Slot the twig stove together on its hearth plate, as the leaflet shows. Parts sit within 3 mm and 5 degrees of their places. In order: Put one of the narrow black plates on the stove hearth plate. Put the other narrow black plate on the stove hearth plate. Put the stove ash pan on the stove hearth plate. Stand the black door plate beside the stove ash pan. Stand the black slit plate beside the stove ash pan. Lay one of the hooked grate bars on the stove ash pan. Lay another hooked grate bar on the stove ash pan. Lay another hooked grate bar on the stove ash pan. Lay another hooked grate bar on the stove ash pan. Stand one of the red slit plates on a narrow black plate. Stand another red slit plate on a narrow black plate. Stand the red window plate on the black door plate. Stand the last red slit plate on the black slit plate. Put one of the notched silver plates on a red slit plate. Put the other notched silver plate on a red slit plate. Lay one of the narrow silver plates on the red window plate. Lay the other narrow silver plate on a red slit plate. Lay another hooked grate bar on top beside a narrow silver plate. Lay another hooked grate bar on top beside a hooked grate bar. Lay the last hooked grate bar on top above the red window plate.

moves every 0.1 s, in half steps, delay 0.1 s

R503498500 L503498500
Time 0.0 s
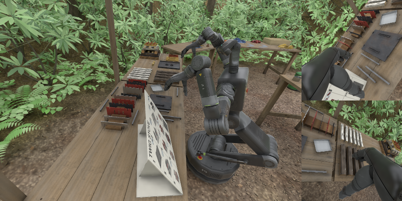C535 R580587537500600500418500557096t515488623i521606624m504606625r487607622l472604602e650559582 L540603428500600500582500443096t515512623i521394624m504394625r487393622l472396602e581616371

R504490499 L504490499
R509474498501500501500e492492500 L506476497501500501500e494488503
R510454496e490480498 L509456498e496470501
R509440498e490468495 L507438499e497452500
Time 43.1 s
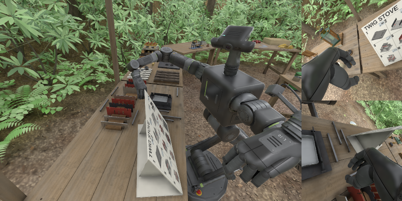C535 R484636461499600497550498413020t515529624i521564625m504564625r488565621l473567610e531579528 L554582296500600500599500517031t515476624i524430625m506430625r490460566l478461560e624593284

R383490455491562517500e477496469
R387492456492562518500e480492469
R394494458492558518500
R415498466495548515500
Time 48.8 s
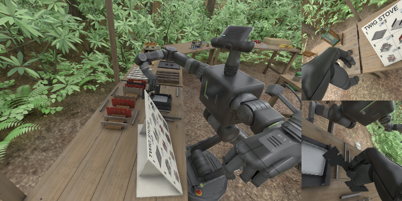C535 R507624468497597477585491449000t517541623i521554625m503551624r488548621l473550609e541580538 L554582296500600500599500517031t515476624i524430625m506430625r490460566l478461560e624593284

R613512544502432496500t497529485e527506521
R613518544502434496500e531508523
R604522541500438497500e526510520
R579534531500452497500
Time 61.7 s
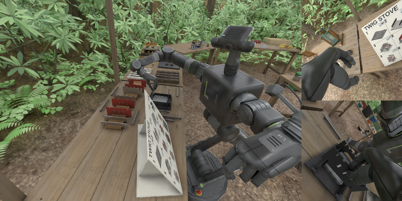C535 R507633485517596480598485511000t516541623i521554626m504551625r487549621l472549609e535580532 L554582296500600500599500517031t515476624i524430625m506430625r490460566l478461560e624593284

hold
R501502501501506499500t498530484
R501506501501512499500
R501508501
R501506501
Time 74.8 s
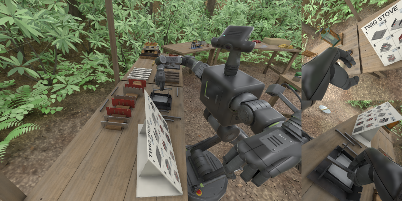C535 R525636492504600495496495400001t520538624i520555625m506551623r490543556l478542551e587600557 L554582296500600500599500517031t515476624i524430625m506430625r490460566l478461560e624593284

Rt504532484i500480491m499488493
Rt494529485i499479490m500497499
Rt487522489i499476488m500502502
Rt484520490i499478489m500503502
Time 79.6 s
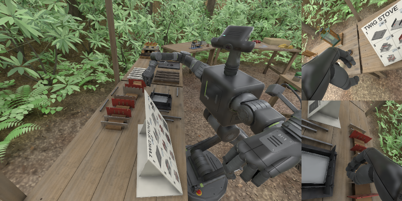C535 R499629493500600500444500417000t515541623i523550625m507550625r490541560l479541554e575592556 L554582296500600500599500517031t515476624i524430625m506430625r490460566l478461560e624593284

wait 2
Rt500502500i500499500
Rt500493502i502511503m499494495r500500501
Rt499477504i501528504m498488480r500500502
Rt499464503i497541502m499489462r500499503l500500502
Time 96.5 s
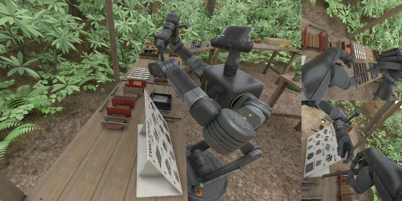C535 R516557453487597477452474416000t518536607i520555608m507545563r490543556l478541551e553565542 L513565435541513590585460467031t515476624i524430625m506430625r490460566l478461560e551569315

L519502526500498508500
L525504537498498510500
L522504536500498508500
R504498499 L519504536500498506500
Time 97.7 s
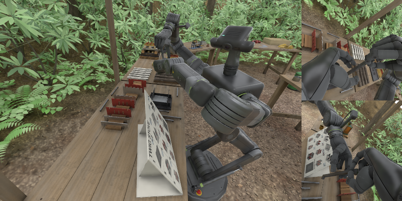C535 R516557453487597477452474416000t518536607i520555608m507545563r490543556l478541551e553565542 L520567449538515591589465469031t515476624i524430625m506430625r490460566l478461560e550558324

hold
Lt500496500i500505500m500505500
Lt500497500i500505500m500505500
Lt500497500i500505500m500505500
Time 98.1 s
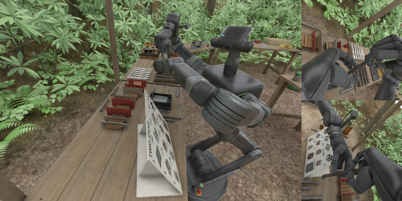C535 R516557453487597477452474416000t518536607i520555608m507545563r490543556l478541551e553565542 L520567449538515591589465469022t515472624i524435625m506436625r490460566l478461560e550558324

Lt500497500i500505500m500505500
Lt500497500i500505500m500505500
Lt500497500i500505500m500505500
Lt499497500i500505500m500505500
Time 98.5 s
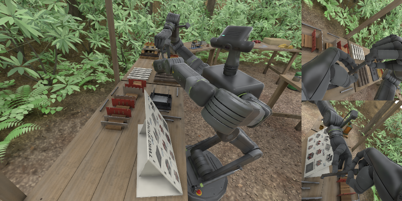C535 R516557453487597477452474416000t518536607i520555608m507545563r490543556l478541551e553565542 L520567449538516591589465469012t516468624i524441625m506442626r490460566l478461560e550558324

Lt499496500i500505500m500505500
Li500506500m500505500
Lt500500501i500502499m500502499
Rt502507496i501492494 Lt501487496i498507497m500506496r500500499l500500499
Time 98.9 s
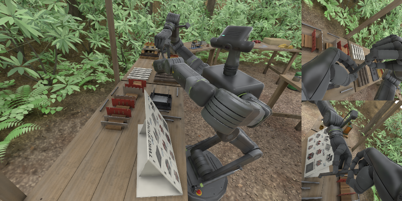C535 R516557453487597477452474416000t519536607i520555608m507545563r490543556l478541551e553565542 L520567449538515591589465469006t515467625i524445626m506447626r490460566l478461560e550558324

Lt503473489i497512494m499511493r500500497l501500497
Lt505464482i496517492m499515491
Lt505466483r500500497
Lt504466483i494518492m499516491r500500497l501500497
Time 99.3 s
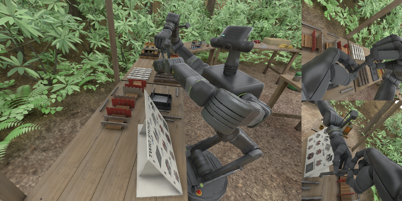C535 R516557453487597477452474416000t520536607i521554608m507545563r490543556l478541551e553565542 L520567449538516591588465469002t516464624i527447625m505448625r490460563l479461557e550558323

Lr500500497
Lr500500497
Lr500500497l500500498
hold
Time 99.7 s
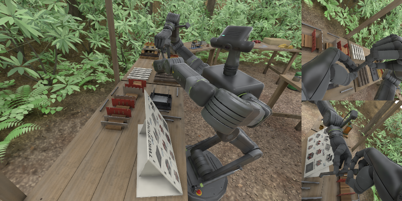C535 R516557453487597477452474416000t520536607i521554608m507545563r490543556l478541551e553565542 L520567449538516591588465469002t516464624i522446625m508448625r491460560l479461555e550558324

Rt500506498i499493496 Lr500499498l500500498
Rt500502499i500498499
Rt500499500i501500500
Rt501498500i501501500 Lr499499499l500499499
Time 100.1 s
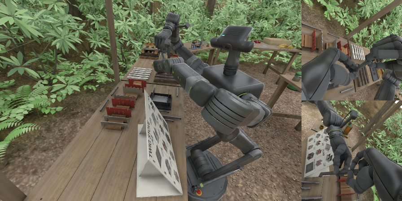C535 R516557453487597477452474416000t519536607i521554608m507545563r490543556l478541551e553565542 L520567449538516591589465469002t516464624i521446626m508448625r491459558l479461552e550558323

Rt500497500i500503500
Rt500497500i500504500
Rt500495501i500507500m500499503r500499502l500499502 Lr500499499l500499499
Rt499497500i498506500m500499507r500496504l501497503
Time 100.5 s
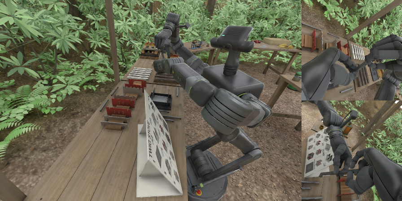C535 R516557453487597477452474416003t520533607i521558608m507545563r490543556l478541551e553565542 L520567449538515591589465469002t516464624i521446626m508448625r490459557l479460552e550558324

Rm500498507r500499505l500498505
Rt499500499i498502500m500500506r500499503
Rt499500499i499501500m499500505r500501504l500500502
Ri499500500m500500502r500500503l501500502
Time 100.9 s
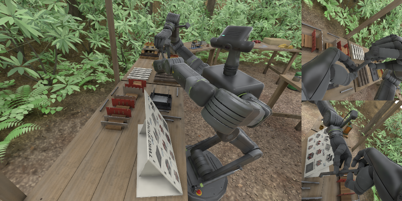C535 R516557453487597477452474416007t519531607i519563608m507543571r490541561l478539556e553565542 L520567449538516591589465469002t516464624i521446626m508448625r490458556l478459551e550558324

Rt499500500i499500500m500500503r500501503
Rm500501503r500500502l501500502
Rl500500502
Rm499501503r500499501
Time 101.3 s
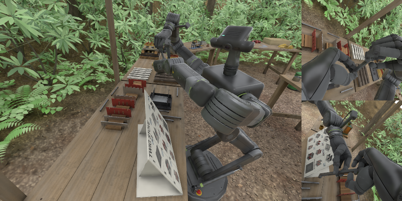C535 R516557453487597477452474416008t518531606i518563608m506544573r490542564l479539558e553565542 L520567449538516591588465469002t516464624i521446626m508448625r490458556l478459551e550558323

R503496497r500499501
R506480503m500500502 Lt502466483m497517491r500499499l500499500
R508460506r500499501
R509444510e502474490
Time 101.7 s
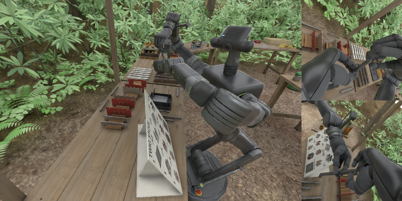C535 R516555454487597477452474416008t518531606i518563608m506544576r490540565l479539559e553565542 L519567449538515591589465469002t515464624i521446626m507447625r490458556l478458551e550558323

R511444509m500500499
R509448510
R510456508
R507470505
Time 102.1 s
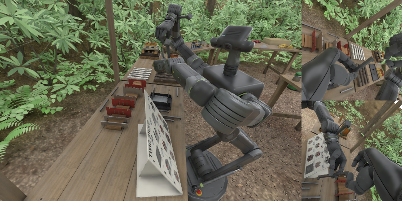C535 R518545456487597477452474416008t518531607i518563608m506544575r490540566l479539559e552560540 L520567449538515591589465469002t514464624i521446626m506447626r490457556l478458551e550558323

hold
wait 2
Rt500499501i500501502
Rt500494508i499509511m500501509
Rt501481516i500524517m499513533
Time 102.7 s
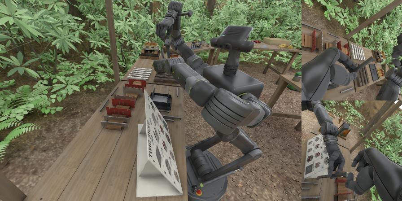C535 R518543456487597477452474416008t518530607i518564608m506544575r490540566l479539559e552558539 L520567449538515591589465469002t514464624i521446626m506447626r490457556l478458551e550558324

Rt500469517i502533514m499543548
Rt499469509i505531504m500557538
Rt497476500i503518499m501543517
Ri504508498m501524501
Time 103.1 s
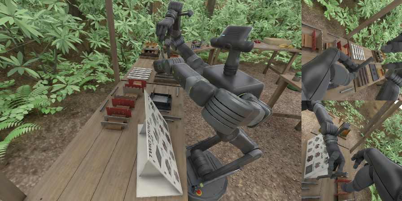C535 R518543456487597477452474416073t518501626i519598626m505580624r490540566l479539559e552558539 L520567449538516591589465469002t514464624i521446626m506447626r490457556l478458551e550558324

Ri503502500m501511500
hold
Rt500499500m500503500
hold
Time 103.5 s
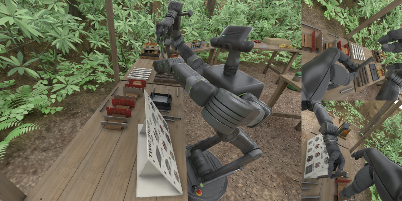C535 R518543456487597477452474416096t515489623i524605625m506606626r490540566l479539559e552558539 L520567449538516591589465469002t514464624i521446626m506447626r490457556l478458551e550558324

hold
hold
Lt502467483i498517492m498518489
hold
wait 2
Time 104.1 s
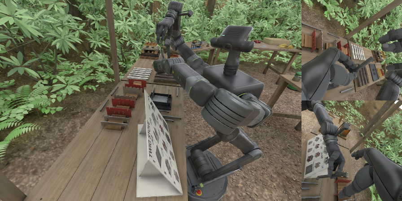C535 R518543456487597477452474416096t515488623i524606624m506606625r490540566l479539559e552558539 L520567449538515591589465469002t514463624i520446625m507447626r490457556l478458551e550558324

Li499518491
R501498499t500504501i500497501m500499500
R484500509503506500500t500511501i500491501m500493500 L501506504496506504500i498515493
R458506528503516500500t500516501i500486501m500488500 L501518513487518509500i497505498m497520487
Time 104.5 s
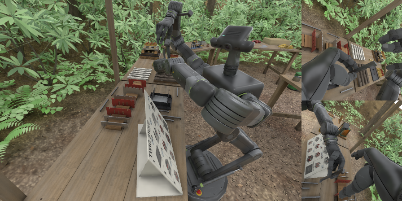C535 R518543457487597477452474416096t515490624i524604625m506606625r490540566l479539559e552558539 L520567449538516591589465469001t511464624i526450624m507446626r490457556l478458551e550558324

R430530545503526497500t500514500i500488500m500488500 L500532521477532516500t507466483m497521487
R411558556504534496500t500512500i500490500m500488500 L500540527471540518500i498509496
R404578560504536496500t499513500i500489500m500488500e510538523 L503546533470546524500e453538567
R405586559506536497500t499515500i500489500m500488500e512536522 L504546534470546527500t507468484
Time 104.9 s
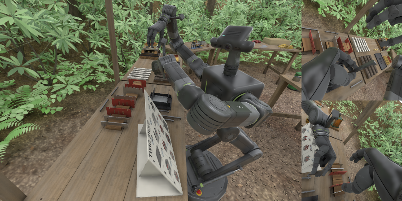C535 R503550466486597482437477426066t515508624i524588626m506590625r490540566l479539559e552562540 L520574453554534577584468456002t512463623i525447625m507445626r490457556l478458551e542566330

R408588559504536496500t500511500i500489500m500488500 L507546534473548530500
R409592558504536496500t500503500i500495500m500489500 L507546531476546533500
R409594558504534496500t500501500i500495500m500495500 L505550533478548536500
R408596556504534496500t500498500i500499500m501500500 L505550533480546537500
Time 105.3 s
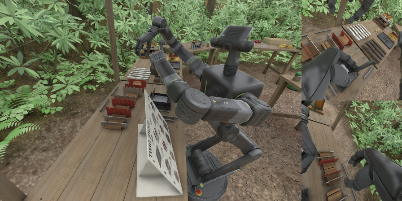C535 R485568478485598488421481442042t515519624i524577626m506575625r490540566l479539559e554569544 L521585459565557550572474436002t512463623i525447625m507446626r490457556l478458551e535570344

R411594556504534496500t500504499i500496499m500499499r500500499 L508548533484546536500e486504577
R411596556504534496500t500502500i500498500m500497500r500501500 L511548533487546539500t508468484i496512495m498522486e495488569
R412596555504532496500t500503500i500497500m500497500 L511550533491546541500e501480561
R411598554503532494500t500499500i500500501m500500501r500500501 L510552532495546542500e503480557
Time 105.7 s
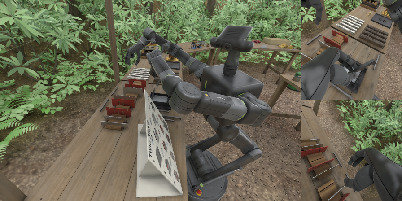C535 R467587489487599494409486461037t515521624i524573625m506574625r490540566l479539559e552575545 L522596464560577523555482418002t513463623i524446625m506446626r490457556l478458551e532571359

R414598554502534496500t500499500i500500499m500499500e475510487 L511552530498546540500i497515494m499520488e500498551
R414598554502534496500t500499500i500501500 L510552529501546540500e498512548
R414598554503532497500m500499500 L513552529504546540500
R415600552502530496500 L511554527508546541500i495512494m499519488
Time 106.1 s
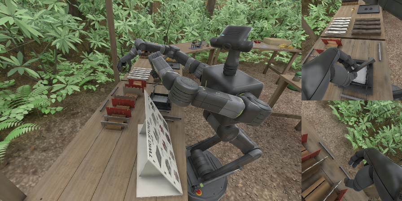C535 R450607500491600498402490481037t515521624i524573625m506573625r490540566l479539559e547577542 L522607470541591506530492405002t515463624i527446626m505447626r490457556l478458551e533570369

R414604551502532496500i500499500 L514558528511546542500
R417604551500532497500 L513558526512546540500
R421606547500530497500e439526447 L513560526515544538500i495514495
R427604545500526497500 L510560523517542533500
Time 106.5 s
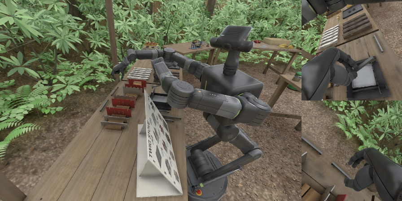C535 R434628511494600500400494501037t515521624i524573626m506573626r490540566l479539559e538582536 L523619476517598503500503400002t515463624i525446625m506447626r490457556l478458551e531577374

R442592534501522499500 L510560518516534526500i496515494
R461578522500516500500 L508556509512524516500i496517492
R478548512 L506540503508512509500e497530503
R491520502 Li495514494
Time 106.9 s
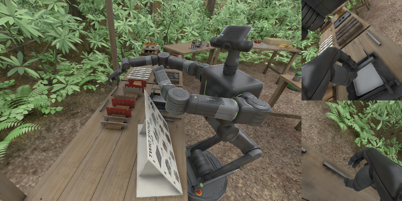C535 R423646518496600501401496514037t515521624i524573626m506573626r490540566l479539559e528588526 L524631479503599510478511403002t515463624i526446626m506447625r490457556l478458551e530587375

R500498497501502501500
hold
hold
L501498499
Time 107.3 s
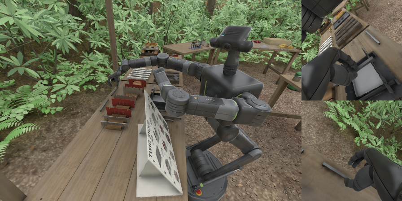C535 R423647518496600501401496516037t515521624i524573626m506573626r490540566l479539559e527590524 L524632479502599511478511403002t515463624i525446626m506447625r490457556l478458551e530588375

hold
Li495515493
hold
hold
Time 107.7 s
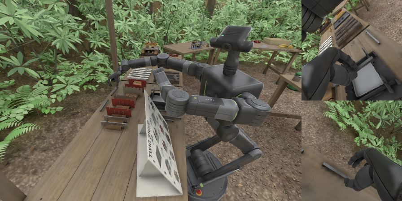C535 R422647518496600501401496516037t515521624i524573626m506573626r490540566l479539559e526590524 L524632479502599511478511403002t515463624i524445626m506447625r490457556l478458551e530588375

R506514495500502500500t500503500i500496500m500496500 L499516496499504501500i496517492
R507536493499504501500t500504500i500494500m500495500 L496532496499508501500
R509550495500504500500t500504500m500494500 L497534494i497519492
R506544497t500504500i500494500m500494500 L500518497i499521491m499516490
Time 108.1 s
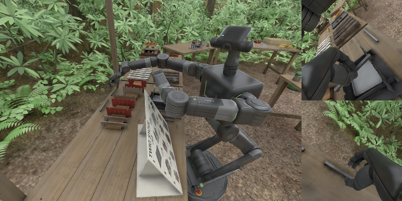C535 R423652517495600501402495517030t515523624i524568626m506569626r490540566l479539559e527591524 L523636479502599510475511404002t517463624i520445626m506449624r490457556l478458551e530590375

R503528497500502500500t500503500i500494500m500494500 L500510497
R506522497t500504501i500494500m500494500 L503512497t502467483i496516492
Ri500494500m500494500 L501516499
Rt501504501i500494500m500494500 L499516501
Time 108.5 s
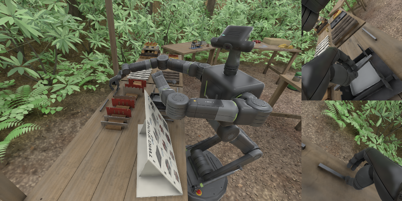C535 R424655517495600500402495518019t514527624i524561626m506561626r490540566l479539559e526593524 L524639479502599511474511404002t517464624i522445626m505449625r490457556l478458551e530593375

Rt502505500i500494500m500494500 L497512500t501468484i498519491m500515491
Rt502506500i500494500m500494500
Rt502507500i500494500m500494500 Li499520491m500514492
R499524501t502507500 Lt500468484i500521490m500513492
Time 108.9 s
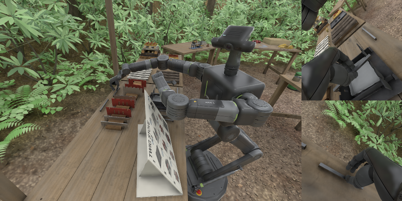C535 R424655517496600500402496518010t513529625i524554626m506554626r490540566l479539559e526594523 L524640479502599511474511404001t517463624i519445625m504449624r490457556l478458551e530594376

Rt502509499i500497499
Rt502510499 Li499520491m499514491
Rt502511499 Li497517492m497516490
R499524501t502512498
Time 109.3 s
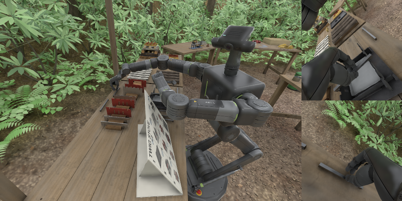C535 R424655517496600500402496519005t513530626i524550625m506551626r490540566l479539559e526594523 L524640479502599511475511404002t518463624i522445626m507449624r490457556l478458551e530594376

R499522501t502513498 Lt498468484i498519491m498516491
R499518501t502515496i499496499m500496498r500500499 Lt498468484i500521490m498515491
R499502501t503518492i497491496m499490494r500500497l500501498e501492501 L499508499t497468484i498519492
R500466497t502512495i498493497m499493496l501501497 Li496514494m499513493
